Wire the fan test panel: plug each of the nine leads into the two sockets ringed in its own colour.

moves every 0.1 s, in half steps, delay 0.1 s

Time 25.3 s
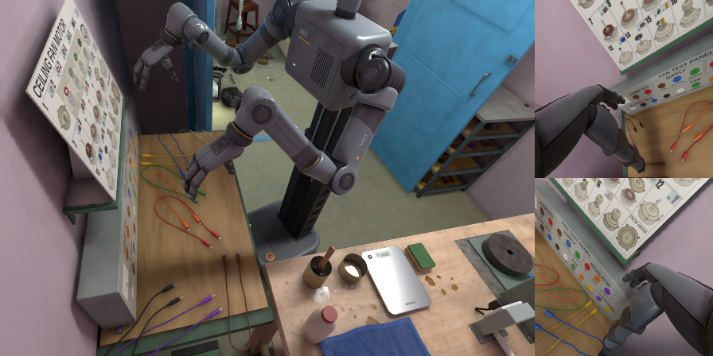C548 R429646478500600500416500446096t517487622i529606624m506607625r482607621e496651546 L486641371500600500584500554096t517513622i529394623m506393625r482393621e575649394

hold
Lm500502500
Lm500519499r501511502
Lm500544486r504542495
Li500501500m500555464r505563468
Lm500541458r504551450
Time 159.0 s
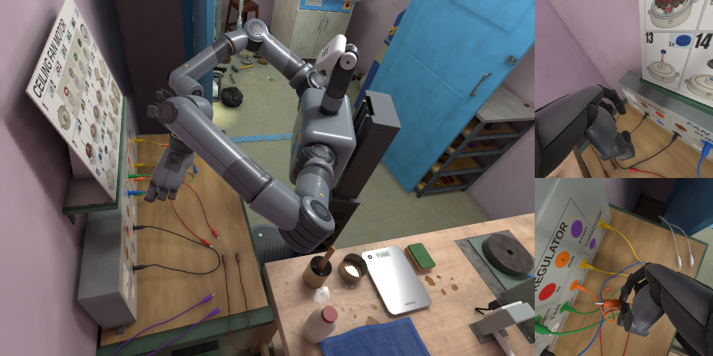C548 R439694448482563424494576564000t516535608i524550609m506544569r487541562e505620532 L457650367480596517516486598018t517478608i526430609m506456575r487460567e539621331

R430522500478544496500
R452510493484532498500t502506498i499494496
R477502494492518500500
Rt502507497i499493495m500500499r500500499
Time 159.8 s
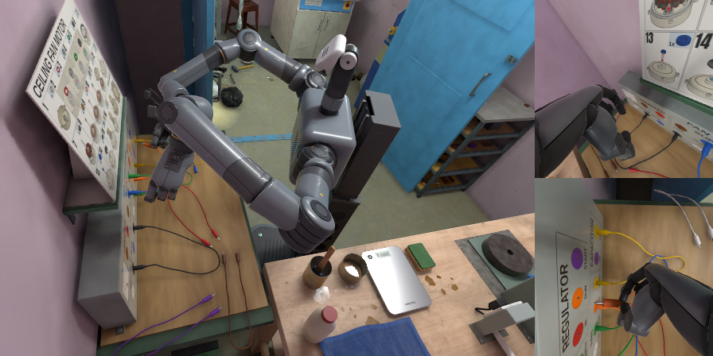C548 R426698448465554424510583554000t516535607i524549609m506544567r487542560e501626529 L457650367480596517516486598018t517478608i526430609m506456575r487460567e539621331

R466528479501508498500
R465522482501508496500t503511495i499490492m500501498r500500498
R470506490501506498500
R481498495500504500500
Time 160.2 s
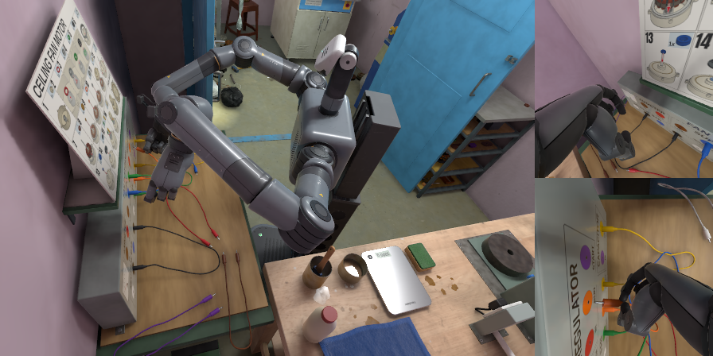C548 R419702444462555426515583554000t516536607i524549609m506545565r487542558e498631522 L456651366480596517516486598018t517478608i526430609m506456575r487460567e539621331

R490498497m500500498r500501499
R496498499t503509496i499491494
R498498501t502506498i499494496m500499500
R497490505t502504499i499495497m500499503r500499502
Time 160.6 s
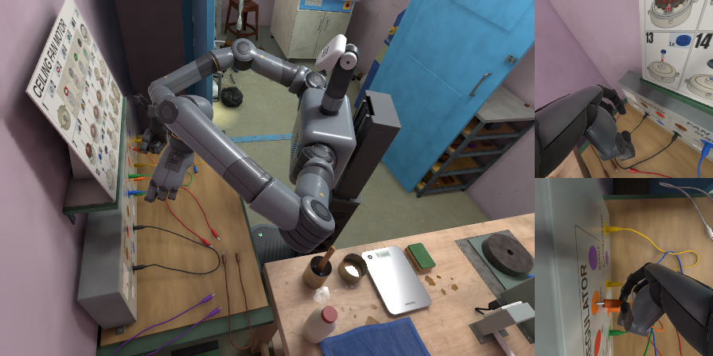C548 R418701444461555426515583554000t515536607i524549609m506545564r486543557e497631520 L457650367480596517516486598018t517478608i526430609m506456575r487460567e539621331

R497482510m500499504r500498503
R497478512
R497480512m500500503r500499503
R498486508
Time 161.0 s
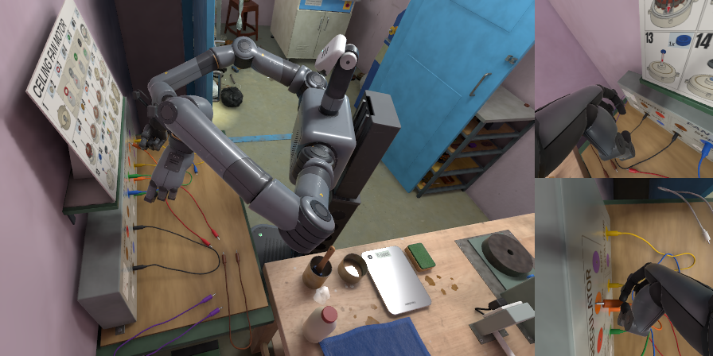C548 R417697446461555426515583554000t515535608i524550609m506544568r487541560e498630522 L457650367480596517516486598018t517478608i526430609m506456575r487460567e539621331

hold
hold
hold
hold
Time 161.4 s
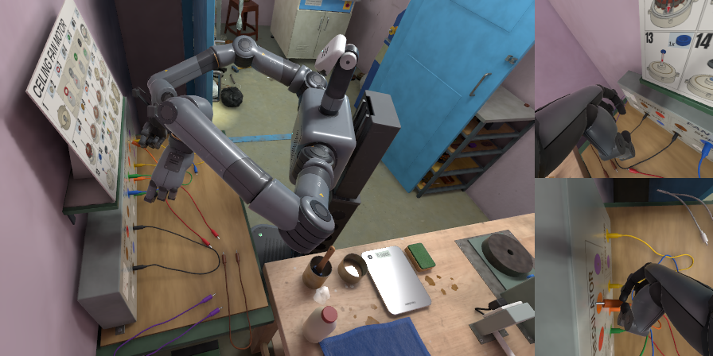C548 R417697446461555426515583554000t516535608i524550610m506544569r487541561e498629522 L457650366480596517516486598018t517478608i526430609m506456575r487460567e539621331

hold
hold
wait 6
R503500503
R511500505
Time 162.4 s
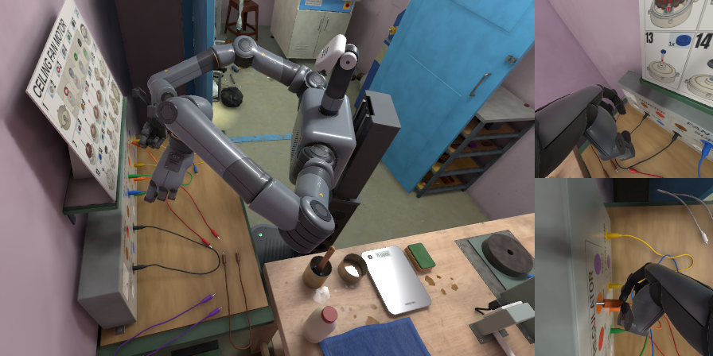C548 R417697446461555426515583554000t516535608i524550610m506544569r487541561e498629522 L457650366480596517516486598018t517478608i526430609m506456575r487460567e539621331

R519500505e508484510
R523500506
R525498507t502506497i499494495
R523498506
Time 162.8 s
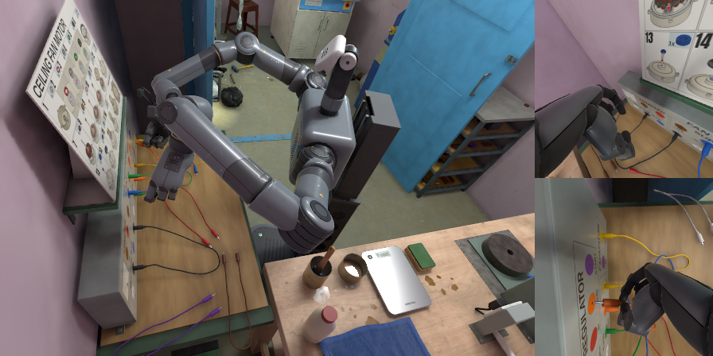C548 R422697448461555426515583554000t516535608i524550609m506544569r487541561e500626526 L457650366480596517516486598018t517478608i526430609m506456575r487460567e539622331

R514498504t502507497i499492495m500500498r500500499
hold
Rt502508496i499491494m500501498r500501498
R500500500
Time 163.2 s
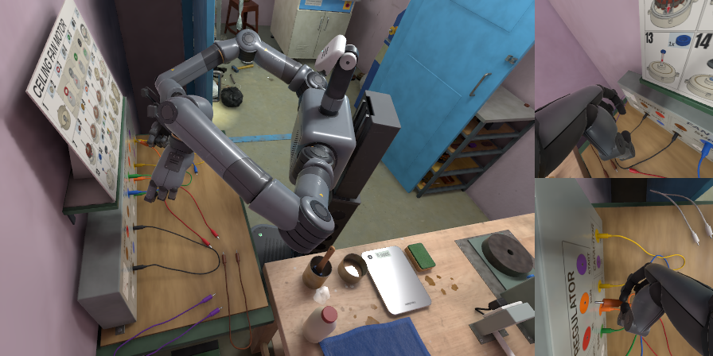C548 R424697448461555426515583554000t516535608i524549609m506544567r487541560e501625527 L457650367480596517516486598018t517478608i526430609m506456575r487460567e539622331

R501504498t503510496i499490493m500500498r500501498
R493524486
R484540473500498500500t503506498i500494496m500500499
R478532475t502505498m500500501r500499501
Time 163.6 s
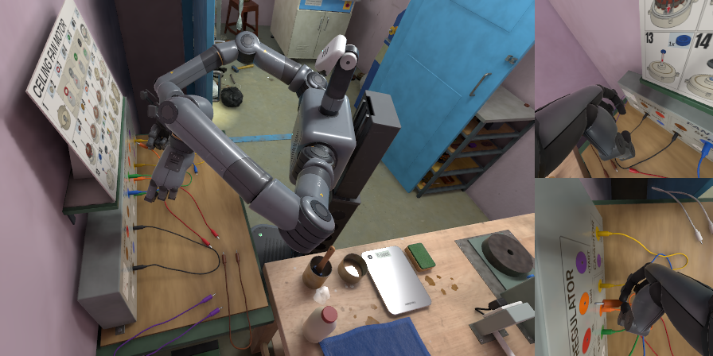C548 R422701445462555426515583554000t516536608i524549610m506544566r487542558e499629523 L457650367480596517516486598018t517478608i526430609m506456575r487460567e539622331

R477512486m500500503r500499502
R481500495500500500500
R488498499
Rm500500501r500500502
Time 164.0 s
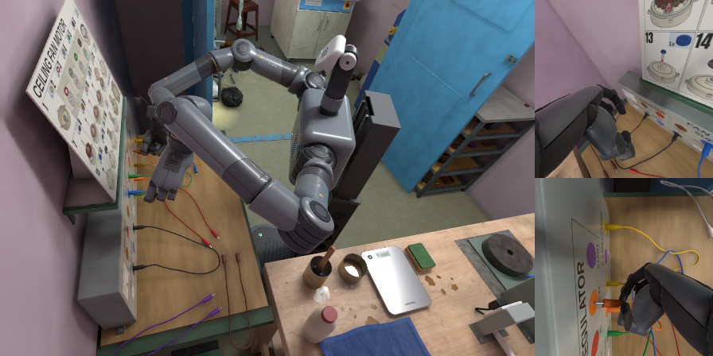C548 R418703443462555426515583554000t515535608i524549610m506544568r487541560e497632520 L457650366480596517516486598018t517478608i526430609m506456575r487460567e539622331

R498496501
R498488506
R499478512
R498472516
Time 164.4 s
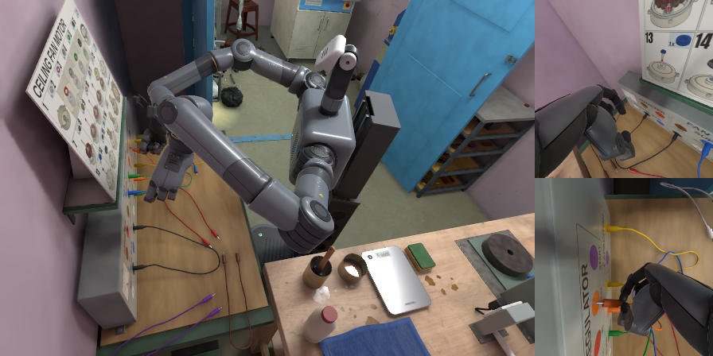C548 R418701444462555426515583554000t515535608i524549610m506544569r487541562e497631521 L457651366480596517516486598018t517478608i526430609m506456575r487460567e539622331

R495470517
R495480511t503507497i500493495r500500499
hold
R496498499t503508496i499491494m500500498r500500498
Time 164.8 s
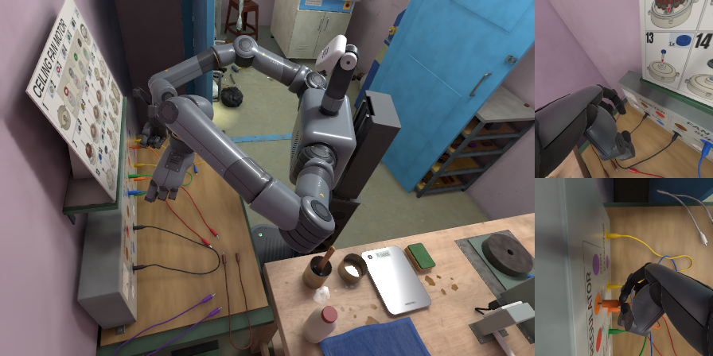C548 R418697447462555426515583554000t515535608i524550610m506544569r487541561e498629522 L457650367480596517516486598018t517478608i526430609m506456575r487460567e539622331

Rt503509496
R496496499i499490493m500500498r500501498
R490496497t503510495m500500498r500501498
R483496495i499489492
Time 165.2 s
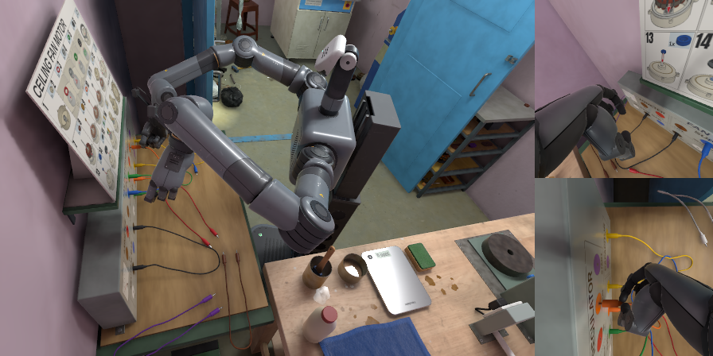C548 R417697447462555426515583554000t515535608i524550610m506544566r487542559e498630522 L457650367480596517516486598018t517478608i526430609m506456575r487460567e539622331

R475496493t504511495m500501498r500500499
R470496494
R475496493
R472496495t504511495i499488492m500500499r500501499
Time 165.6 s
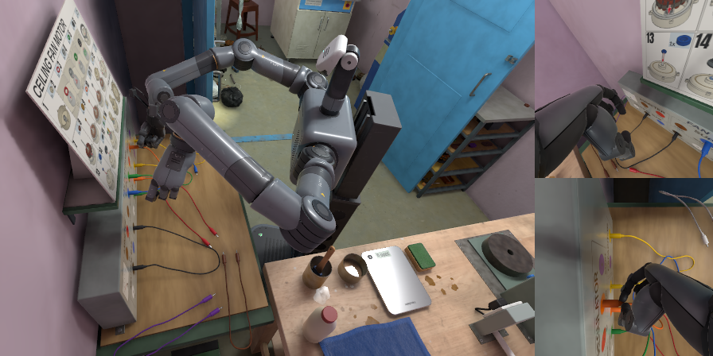C548 R416697446463556426516582554000t515536608i524551609m506545565r487542558e497631519 L458650367479596517516486598018t517478608i526430609m506456575r487460567e539622331

hold
R474496495
R485496496 L491506495
R494498498
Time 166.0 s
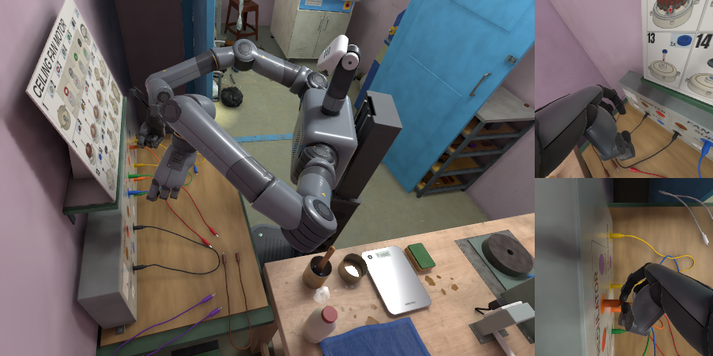C548 R416697446462556426515583554000t514536608i524551609m506545564r486543557e497631520 L458650367479596517516486598018t517478608i526430609m506456575r487460567e539622331

R496498499
L496502501
hold
hold
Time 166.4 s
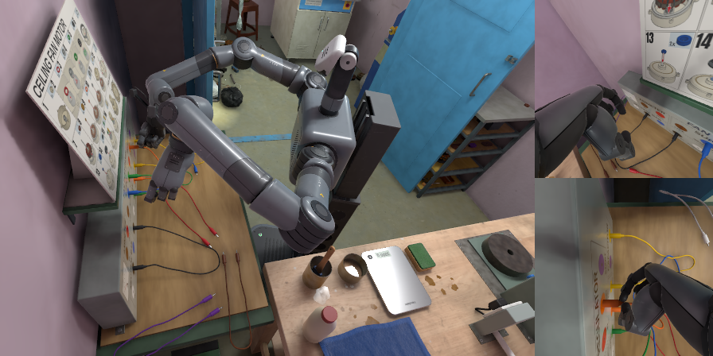C548 R416697446462555426515583554000t515536608i524551609m506545564r486543557e497630521 L457650367480596517516486598018t517478608i526430609m506456575r487460567e539622331

R498500499i499488492r500500499
R502500501t504505497i500495495m500499502r500499501
R506500502t503495499i501509499m500500506r500499505
R509500505t503488500i502519500m500498508r500497508
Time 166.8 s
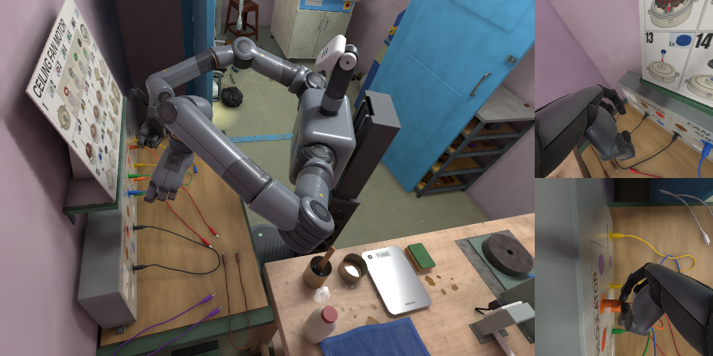C548 R416697446462555426515583554000t516535607i524552608m506544566r487542559e498630521 L457651366480596517516486598018t517478608i526430609m506456575r487460567e539622331

R517494515t502487501i502520501m500499508r500498508
R525486523500498500500t500491501i501512501m500500506 L501498502
R533480525506486500500m500501503
R542476522512472501500
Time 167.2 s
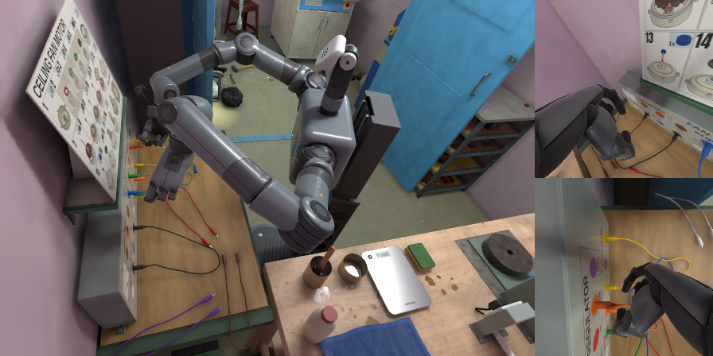C548 R421694450465556425512582556018t518523608i526571609m506544575r487540566e500627527 L457650367480596517516486598018t517478608i526430609m506456575r487460567e539622331

R560472514518458503500e523464529 L501500498
R579470507519450505500t500500499e528456528
R589474493521446508500
R593482477521444508500
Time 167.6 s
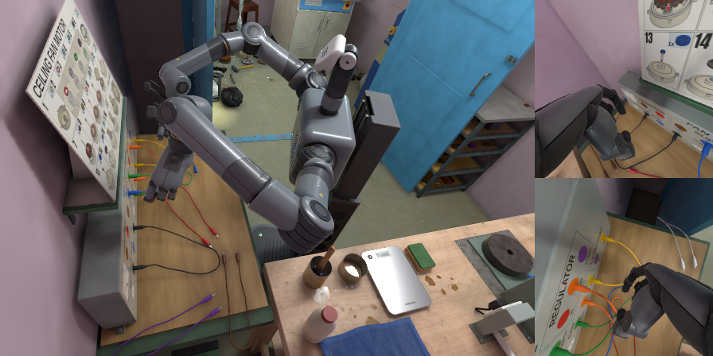C548 R438689452488566426487573567018t518523607i526571609m506544575r487540566e506618533 L457651366480596517516486598018t517478608i526430609m506456575r487460567e539622331

R593488463520444510500
R590496449519446513500
R585504436519446515500
R580512426517446515500
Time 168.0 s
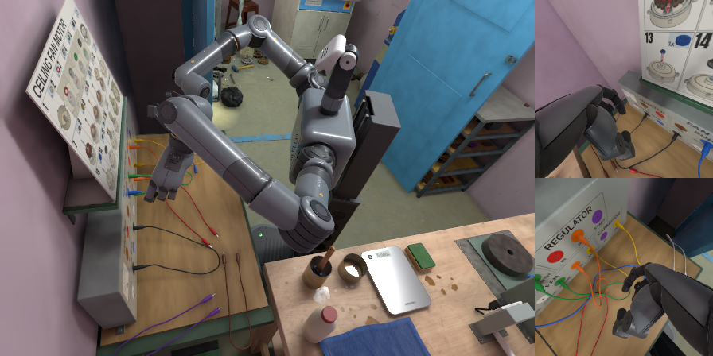C548 R458688442510576436453560564018t518523607i526571609m506544575r487540566e508612531 L457650367480596517516486598018t517478608i526430609m506456575r487460567e539622331

R571518420514448516500e488482445
R564524414512448518500e486484434
R557532410509448519500e482494427
R549538408507448519500e482504421
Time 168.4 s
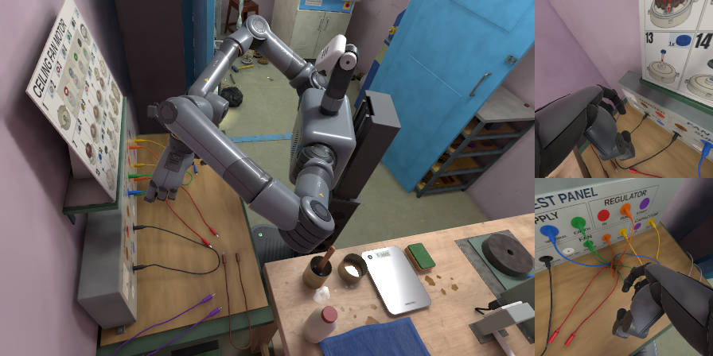C548 R473694424522584450423547544018t518523607i526571609m506544575r487540566e505610517 L457650366480596517516486598018t517478608i526430609m506456575r487460567e539621331

R540544405505448520500e483514417
R532548405505450522500
R523552407502448523500
R516554409498446524500
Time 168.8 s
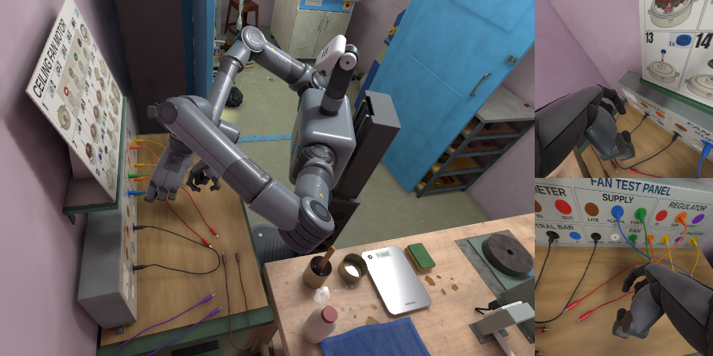C548 R481705404526590464406532511018t518523607i526571609m506544575r487540566e501614498 L457650366480596517516486598018t517478608i526430609m506456575r487460567e539622331

R508558417496448524500
R501560426494448523500
R495556441492448523500
R493552455490448522500
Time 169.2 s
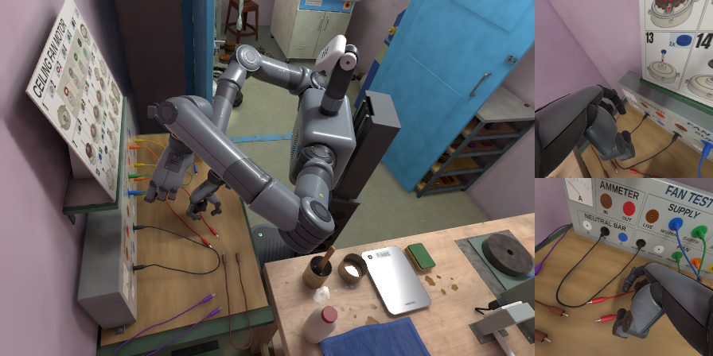C548 R482717388524593471405515472018t518523607i526571609m506544575r487540566e499625487 L457650366480596517516486598018t517478608i526430609m506456575r487460567e539622331

R495542474489456518500
R495528488491468512500
R494514498494484507500
hold
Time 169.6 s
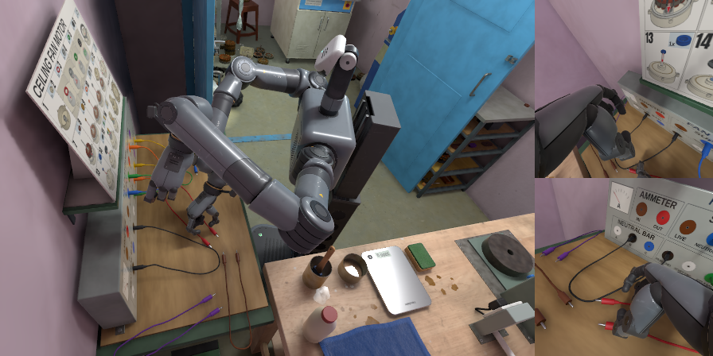C548 R481724384522593471415504448018t518523607i526571609m506544575r487540566e498632486 L457650366480596517516486598018t517478608i526430609m506456575r487460567e539622331

hold
hold
R493518486500506500500t500505500i500494499
R488536476500512500500
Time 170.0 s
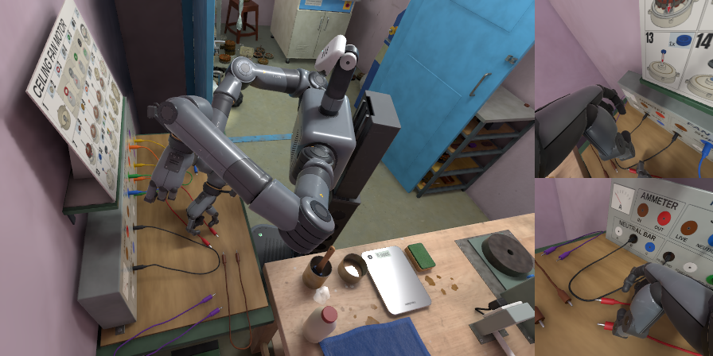C548 R480725383521593470414504450017t518523607i526569609m506544575r487540566e498633485 L457650367480596517516486598018t517478608i526430609m506456575r487460567e539622331

R491540481500512500500 L500500500
R492534490500510500500i500495500
R497526497
R499516502t500502500i500496500
